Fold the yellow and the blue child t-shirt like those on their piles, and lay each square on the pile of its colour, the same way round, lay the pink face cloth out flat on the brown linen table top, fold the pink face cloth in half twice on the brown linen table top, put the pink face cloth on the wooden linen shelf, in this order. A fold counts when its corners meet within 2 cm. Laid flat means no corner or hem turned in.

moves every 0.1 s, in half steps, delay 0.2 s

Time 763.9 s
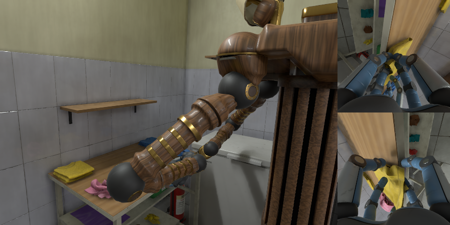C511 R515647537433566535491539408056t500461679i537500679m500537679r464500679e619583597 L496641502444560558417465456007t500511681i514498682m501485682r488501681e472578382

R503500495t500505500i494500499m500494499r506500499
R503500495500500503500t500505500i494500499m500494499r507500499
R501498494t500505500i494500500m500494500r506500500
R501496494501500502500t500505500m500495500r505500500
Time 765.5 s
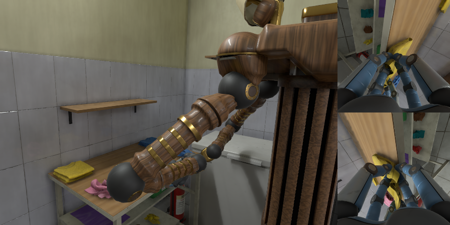C511 R515645533429561535489539409015t500482681i516500681m501517682r486500682e619585596 L496641502444560558417465456007t500511681i514498682m501485682r488501681e472578382

R500496497501500502500t500509496i489500494m499487493r513500493
R502498499t500513495i485500492m500483491r519501491
Rt500513494i483500491m499481490r520501490
Rm499481490r520500489
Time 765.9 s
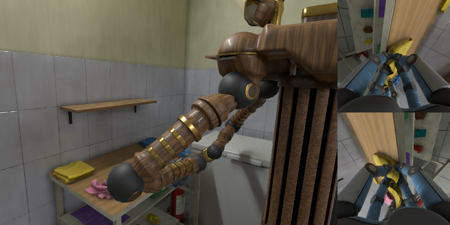C511 R515645532428560535488539409012t500484681i515501681m501516682r486500682e619585595 L496641502444560558417465456007t500511681i514498682m501485682r488501681e472578382

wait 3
R500486500500498500500 L498488501
R498474501 L495476504498498501500
R497468502500498500500 L494470505
R495464504502496499500e502488512 L492468506498496501500
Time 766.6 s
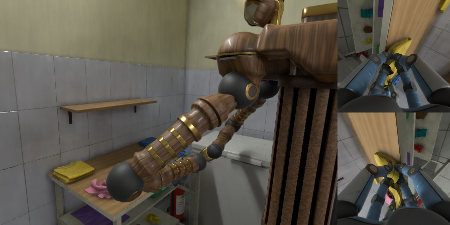C511 R514642533428560534489539409012t500484681i515501681m501516682r487500682e619584596 L495638502444560557417465456007t500511681i514498682m501485682r488501681e471578382

R495460507500496497500e501482514 L492464509497496502500
R493458508499496498500i483499490e498478517 L489462511
R489456509500496500500 L484460512497498500500
R487456510500496500500 L483460514498498497500
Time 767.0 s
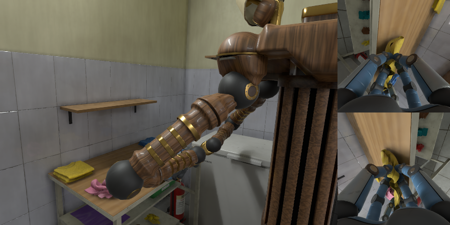C511 R513634534428561532492539408012t500484680i515501681m501516682r487500682e618580599 L493631504442560555419463455007t500511681i514498682m501485682r488501681e470577385

R484454512499498498500 L480458516498500497500
R480454513498500497500 L477458516
R475456517499500496500 L474458518498502497500
R472456520498500497500 L472458520498502497500
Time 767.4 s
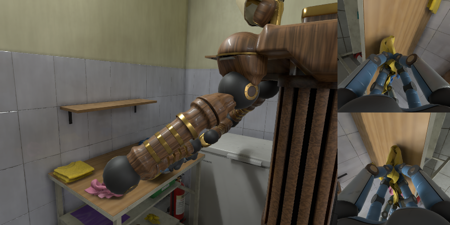C511 R509624537428562530495539408012t500484680i515501681m501516682r487500682e616576602 L488622508443563553418464456007t500511681i514498682m501485682r488501681e467574386

R471456521496502495500 L473458521498502497500
R471456521 L473458521499500496500
R473456521498502497500 L472458520498500497500e485482507
R475456520 L474458518499502498500
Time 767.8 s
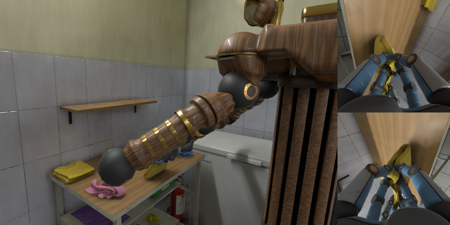C511 R502615541430566530495537407012t500484680i515501681m501516682r487500682e612571604 L482613513446566553416466457007t500511681i514498682m501485682r488501681e463569388

R474456518499502498500 L475458520499502498500
R474456518499502498500 L475460517499502498500
R476458519499502498500 L475462517
R478460517499502498500 L478462517499502498500
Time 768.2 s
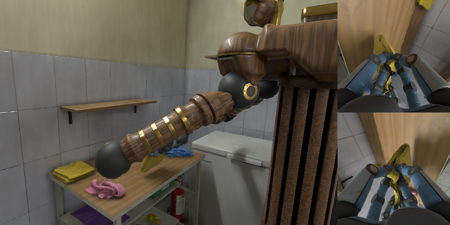C511 R496606546432568529495535407012t500484680i515501681m501516682r487500682e608567606 L476604517448568552415467459007t500511681i514498682m501485682r488501681e460564391

R480462516499502498500 L480464516
R481464515499502498500 L478466515500502497500
R483468514 L482470512
R484470512 L483472511500502500500
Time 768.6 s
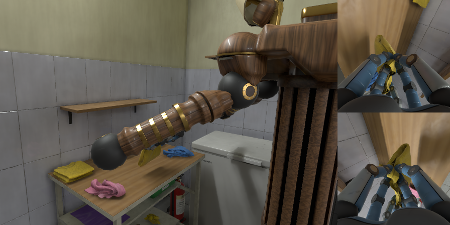C511 R491597550434569530494534406012t500484680i515501681m501516682r487500682e604562608 L470597521450569552414468460007t500511681i514498682m501485682r488501681e457559393

R486472511499502498500 L486474511
R487476510 L489478509
R494486505 L494486505500500500500
hold
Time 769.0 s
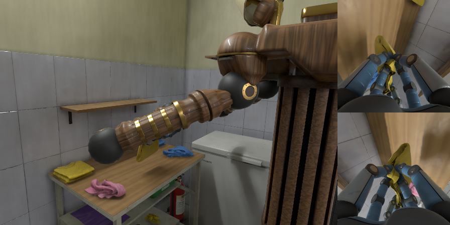C511 R488592552435570530493534406012t500484680i515501681m501516682r487500682e601559609 L467592523451569553414468461007t500511681i514498682m501485682r488501681e455555394

L502498499500500500500
hold
hold
hold
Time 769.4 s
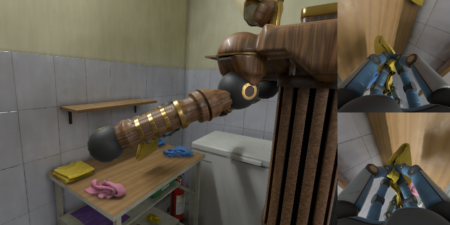C511 R487591553435570530493534406012t500484680i515501681m501516682r487500682e601559609 L466591523451570552413468461007t500511681i514498682m501485682r488501681e455555394

hold
hold
hold
hold
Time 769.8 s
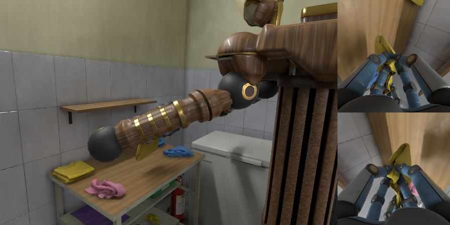C511 R487591553435570530493534406012t500484680i515501681m501516682r487500682e601559609 L466591523451570552413468461007t500511681i514498682m501485682r488501681e455555394

hold
B502504500
B506511500
B512521500
B518530500
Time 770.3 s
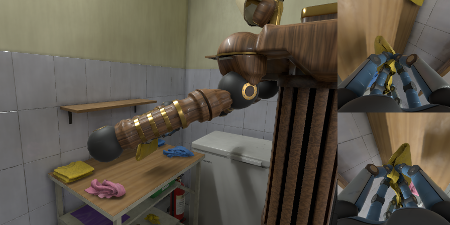C511 R486591552435570530493534406012t500484680i515501681m501516682r487500682e599559608 L465591523451569552414468461007t500511681i514498682m501485682r488501681e453555393

B523538500
B527544500
B530550499
B532553499
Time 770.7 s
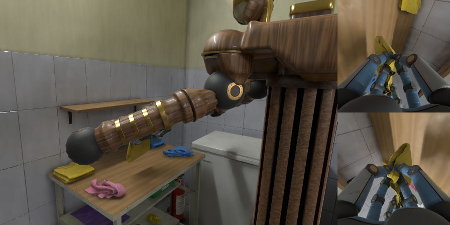C511 R468591544435570530493534406012t500484680i515501681m501516682r487500682e581559600 L447591515451570552414468461007t500511681i514498682m501485682r488501681e436555386

B533555500
B534556500
B534556500
B532553500
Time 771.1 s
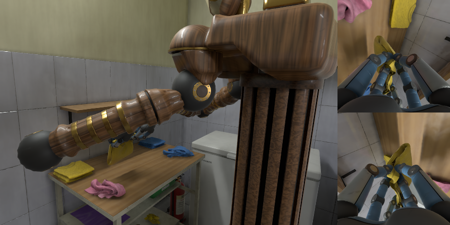C511 R442591534435570530493534406012t500484680i515501681m501516682r487500682e556559589 L421591504451570552413468461007t500511681i514498682m501485682r488501681e410555375

B529549500
B526543500
B522536500
B517529500
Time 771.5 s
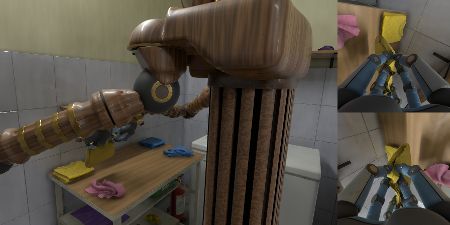C511 R418591523435570530493534406012t500484680i515501681m501516682r487500682e532559579 L397591494451570553413469461007t500511681i514498682m501485682r488501681e386555365

B512520499
B506510499
hold
hold
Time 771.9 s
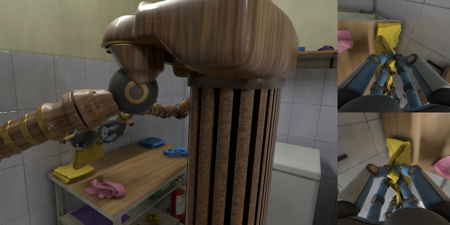C511 R408591519435570530493534406012t500484680i515501681m501516682r487500682e523559575 L387591490451570553413469462007t500511681i514498682m501485682r488501681e376555361

hold
hold
hold
hold
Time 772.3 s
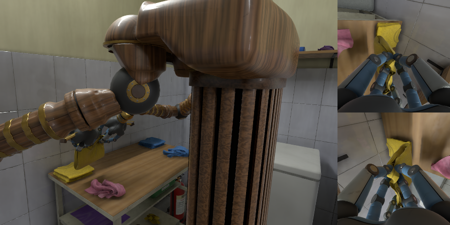C511 R410591520435570530493534406012t500484680i515501681m501516682r487500682e523559575 L388591491451570553413468462007t500511681i514498682m501485682r488501681e376555361

hold
hold
hold
hold
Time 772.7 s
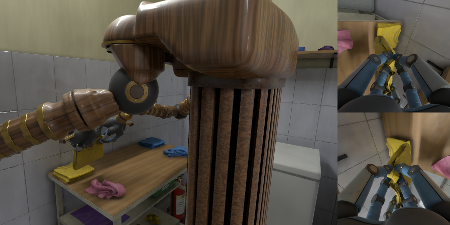C511 R409591520435570530493534406012t500484680i515501681m501516682r487500682e523559575 L388591490451570553413468461007t500511681i514498682m501485682r488501681e376555361

hold
hold
hold
hold
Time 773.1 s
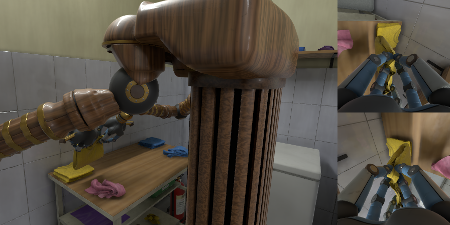C511 R409591520435570530493534406012t500484680i515501681m501516682r487500682e523559575 L388591490451570553413468462007t500511681i514498682m501485682r488501681e376555361

hold
R498508501 L498508501
R494518502 L494516502
R490522503 L490522503
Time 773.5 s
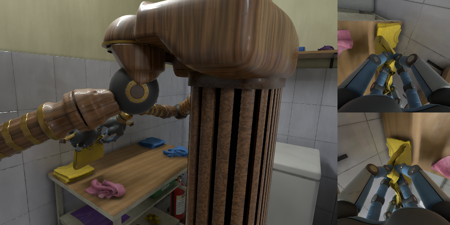C511 R409592520435570530493534406012t500484680i515501681m501516682r487500682e523559575 L388592491451570553413468462007t500511681i514498682m501485682r488501681e376555361

R487522506499500498500 L488524504499500498500
R486524508 L487526506
R486526508 L485526507
R485526510 L483524508499500498500
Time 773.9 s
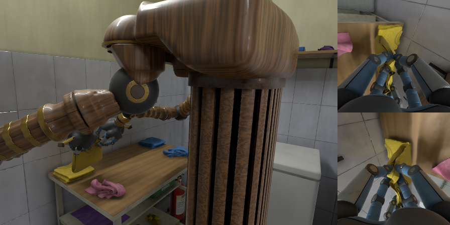C511 R406598521436571530493533406012t500484680i515501681m501516682r487500682e523561574 L385598492452570552413469462007t500511681i514498682m501485682r488501681e377557360

R482524512499498498500 L482524509
R478522515 L480524513499500498500
R477522516497498500500 L478522517499498498500
R474520518496498498500 L475518520499498496500
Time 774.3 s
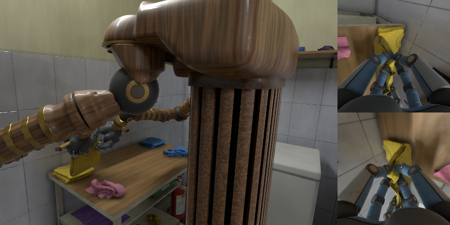C511 R401604524436572529494533406012t500484680i515501681m501516682r487500682e522562573 L380604494452571551413469462007t500511681i514498682m501485682r488501681e378558361

R472516522496500495500 L473518521499500496500
R470514524498500497500 L469518522496500495500
R467516523498498497500 L467516523496498495500
R467516526496498495500 L467516523498498497500
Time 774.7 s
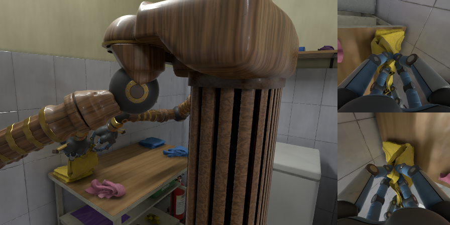C511 R394608529438574527495531405012t500485680i515501681m501516682r487500682e520562573 L373608499454574549412471462007t500511681i514498682m501485682r488501681e377558364

R469518525496498495500 L470518524498500497500
R470520524498498497500 L470518524496500495500
R472520522498500497500 L471518521498498494500
R472520522496500495500 L472520520498498494500
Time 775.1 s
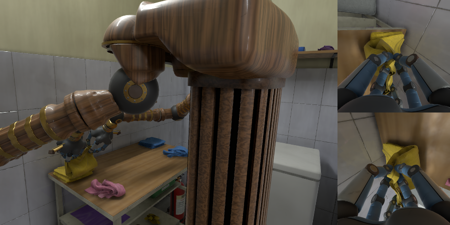C511 R387613534441577524498529404012t500485680i515500681m501516682r487500682e517561572 L366613505456577547412473462007t500511681i514498682m501485682r488501681e376558369

R471520521496498495500 L473522521498500497500
R472520520496498495500 L472522520498500497500
R475522520496500495500 L475522520496500495500
R476520519498500497500 L476520519496500495500
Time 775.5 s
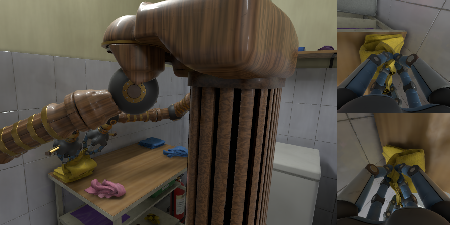C511 R380618539444580522500526403012t500485680i515500681m501516682r487500682e512560571 L359618509459580545411476461007t500511681i514498682m501485682r488501681e376558374

R478520517498500497500 L480520516498500497500
R480520516496500495500e477492493 L480518513499500496500
R483518514496500495500 L482518512498500494500
R483516514498500497500 L483518514496500495500
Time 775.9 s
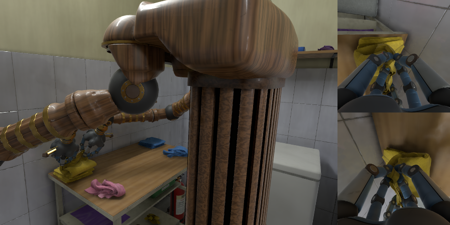C511 R374624543447582519501523403012t500485680i515500681m501516682r487500682e508559570 L354623513462582543410478462007t500511681i514498682m501485682r488501681e376557379

R484518512498500497500t500512494 L484518512498500497500
R487516510498500497500 L486514508498500497500
R491512507498500497500 L491512507
R495506504
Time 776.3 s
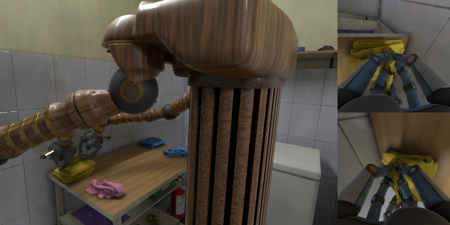C511 R371628546449584518501521402011t500485680i515500681m501516682r487500682e504559568 L350628516465585540409481462007t500511681i514498682m501485682r488501681e376557383

L500500500
hold
hold
R506490495501502502500 L508488497e496492501
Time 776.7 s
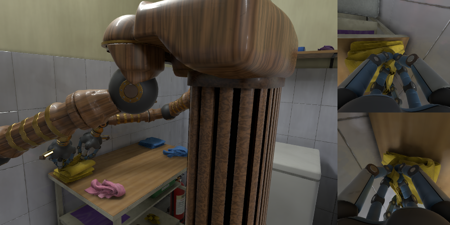C511 R370629546450585517501521402011t500485680i515500681m501516682r487500682e504559568 L349629516465585540409481463007t500511681i514498682m501485682r488501681e376557384

R511480491502502503500 L511478494501502502500e493488495
R517474489504502505500 L513470490502504503500
R520472487504504505500 L516466488504504505500
R522470483504506505500 L520464487504504505500
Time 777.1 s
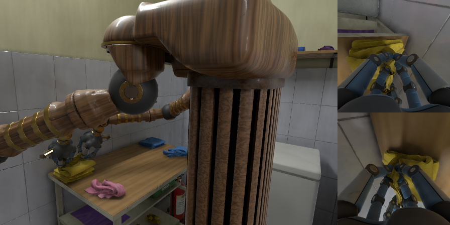C511 R372625545448584519500522402011t500485680i515500681m501516682r487500682e505559569 L351625515465584542409480464007t500511681i514498682m501485682r488501681e375556382

R522470483504506505500 L522464485504504505500
R524470481504504505500 L523462484505506506500
R528470480504504505500 L525462483505506506500
R529472479504504505500 L528464480504504505500
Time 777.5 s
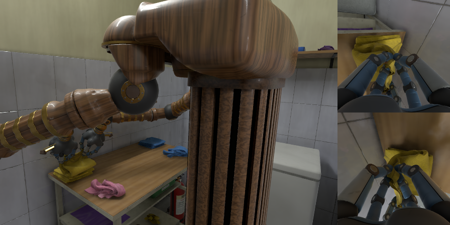C511 R376619542446581523495525403011t500485680i515500681m501516682r487500682e509559570 L355617512463581546409477466007t500511681i514498682m501485682r488501681e374554376

R530474476504504505500e508498504 L529466479504502505500
R530476476504504505500e508496504 L529468479504502505500
R531476478504502505500 L531470478
R533480477502500503500 L531474478502500503500
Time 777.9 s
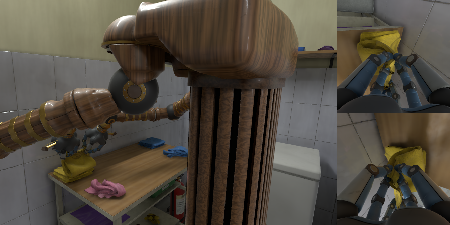C511 R382613537444578527491527404011t500485680i515500681m501516681r487500682e512559571 L361609508461578549409475468007t500511681i514498682m501485682r488501681e375553370

R531482478502500503500 L531476478
R528486478502500503500 L529478479502500503500
R527488479504500502500 L528480480
R524490481 L526484482501500502500
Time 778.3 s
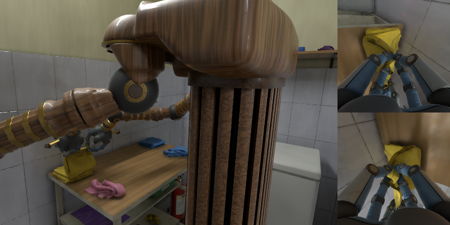C511 R389609532441576529490529405011t500485680i515500681m501516681r487500682e515560572 L367604503459576551409473467007t500511681i514498682m501485682r488501681e375553366

R522492485501500502500 L520488484501500502500
R517504489 L514504489
R509516493 L511518494e501504502
R505522496499500498500 L508524497497500500500e501506504
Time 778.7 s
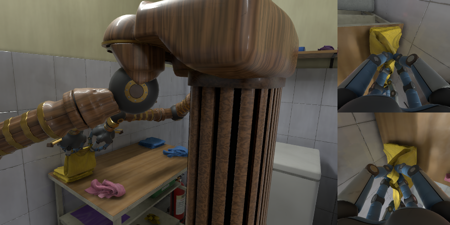C511 R393608529440575530490530405011t500485681i515500681m501516681r487500682e517561572 L372603500459575551410473467007t500511681i514498682m501485682r488501681e376554363

R504522499498500497500 L504524499496500498500e502508506
R500520503498500497500 L497520505498500497500e500506510
R494516505498500497500 L486516511498500497500e497500512
R484512512498500497500 L474514518498500497500
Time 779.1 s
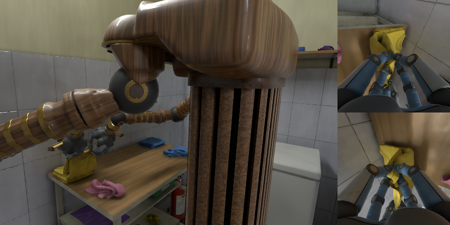C511 R393614529442576529491529405011t500485680i515500681m501516681r487500682e517563571 L372608500460577550409473467007t500511681i514498682m501485682r488501681e376555364

R475512520498500497500 L464512526498500497500
R469512522498500497500 L463514527496500495500
R467512523496500495500 L464516526
R472514522496500495500 L466520524498500497500
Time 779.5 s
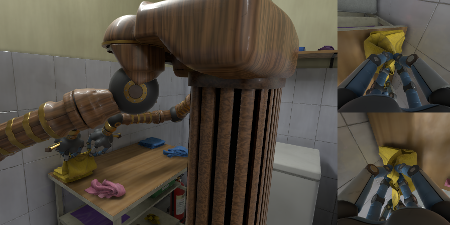C511 R388617533444578527491527404011t500485680i515500681m501516681r487500682e514563571 L364612505462579548408475468007t500511681i514498682m501485682r488501681e375554369

R476518519496500495500 L470522524496500495500
R478518517496500498500 L473524521496500495500
R478520517496500498500 L475526520498500497500
R478520517496500495500 L475526517498500497500
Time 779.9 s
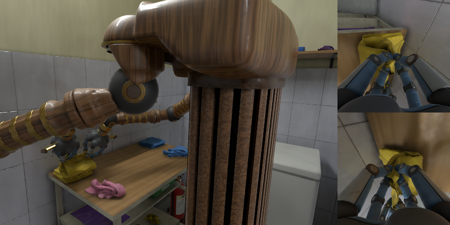C511 R382621537447581525492525403011t500485680i515500681m501516682r487500682e511562569 L357617511465582546408478469007t500511681i514498682m501485682r488501681e374553375

R480520516496500495500e478492495 L475526517498500497500
R481518515498500497500 L477526516498500497500
R483518514498500497500 L481524515498500497500
R484516512498500497500 L483522514498500497500
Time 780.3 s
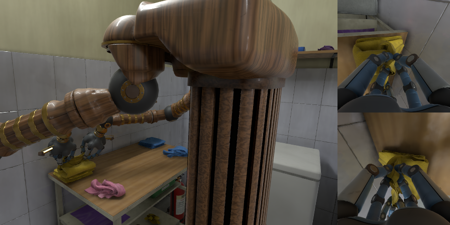C511 R377626541450583523493522403011t500485680i515500681m501516682r487500682e507561568 L351624515467584544407480469007t500511681i514498682m501485682r488501681e374554380

R486514511496500498500 L484520512498500497500
R489512509496500498500 L487518510498500497500
R491512507498500497500 L491514507
L495508504
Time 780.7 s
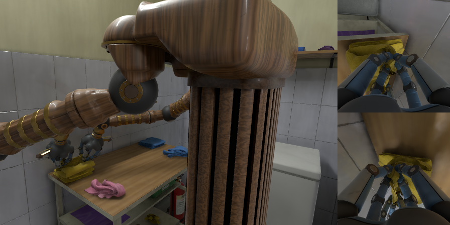C511 R373630543452585521493520402011t500485680i515500681m501516681r487500682e504561567 L347629518470586542406482470007t500511681i514498682m501485682r488501681e375555385

L500500500500500500500
hold
hold
R502500499
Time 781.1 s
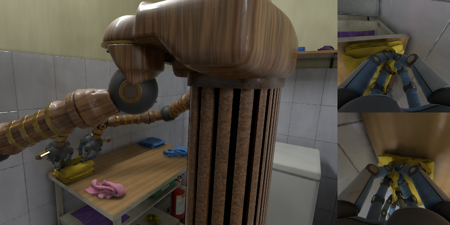C511 R372631544453586520494520402011t500485680i515500681m501516681r487500682e503561566 L346630518470586542406482470007t500511681i514498682m501485682r488501681e375555386

hold
hold
L503500500
R500502500t500509494i487500492m499485491r515500491 L501502502t500492495i485502492m499513492r511499493
R497504502t500498497i499500496m499498495r501500495 L497504502t500507499i499502495m499501495r498499496
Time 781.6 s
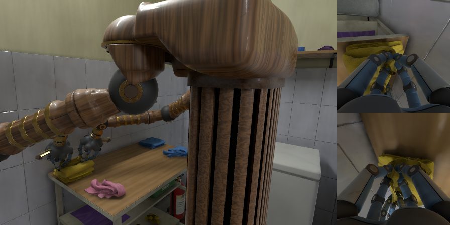C511 R372631544453586520494520402011t500485680i515500681m501516681r487500682e503561566 L346630518470586542406482470007t500511681i514498682m501485682r488501681e375555386

R497504505t500487499i512500498m499511497r485500498 L495504504t500516499i515502498m499488497r481499501
R497504505t500485499i516500498m499515498r482500498 L497504502t500517500i519501499m499485498r479499501
R497502502t500486500i517500500m499517500r482501499 L498500501t500516499i518501499m499483500r482498500e499494511
R498498501t500494500i513500501m499510501r491500500 L498496501t500507499i508500499m500491500r493499498
